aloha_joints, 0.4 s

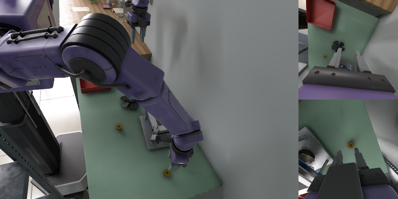R joints 124 31 -2 84 -13 -44 20, 518 -444 91, 1 -1 -100, -28 -96 0, 40. L joints 136 23 50 99 -25 -84 1, 484 94 313, 0 1 -100, 98 22 0, 40. Torso joints 815. Base. Camera 288 -655 696, 27 64 -71, 96 -27 13
[2.371, 0.406, 0.876, 1.733, -0.443, -1.467, 0.012, 0.43, 2.168, 0.542, -0.042, 1.463, -0.227, -0.774, 0.345, 0.42, 0.815, 0.000, 0.000, 0.000]

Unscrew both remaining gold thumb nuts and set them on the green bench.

[2.054, 0.174, 1.143, 1.511, -0.603, -1.546, -0.738, 0.43, 2.247, 0.300, -0.162, 1.442, 0.150, -0.895, 1.169, 0.42, 0.814, 0.000, 0.000, 0.000]
